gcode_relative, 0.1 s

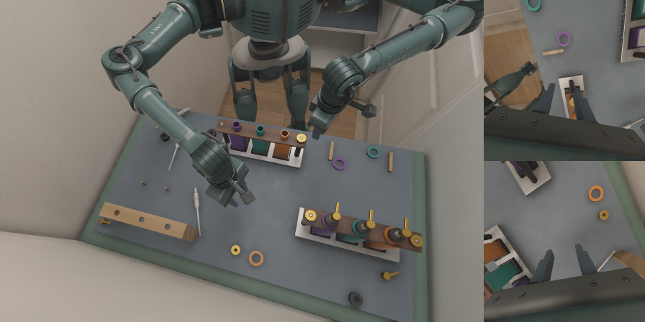R 573 -215 144, 13 16 -98, 75 -66 -1, 42. L 439 45 180, 0 0 -100, 68 -73 0, 36. Base. Camera 756 -176 783, -40 -2 -91, 16 98 -9

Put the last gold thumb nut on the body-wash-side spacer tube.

T1 G91 G1 X21.7 Y-11.1 Z-10.7 A2.4 B-2.4 C-4.7 S41.9
T2 G91 G1 X-0.5 Y2.2 Z0.2
